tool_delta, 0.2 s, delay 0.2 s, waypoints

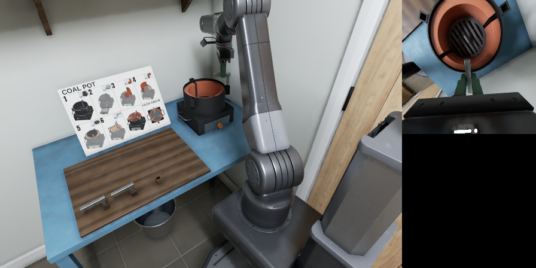R 88 468 1032, 0 100 -1, -6 1 100, 12. Base. Camera 1473, -2 62 78, 100 3 0

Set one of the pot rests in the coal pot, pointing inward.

R500500505500500500488 B500500500
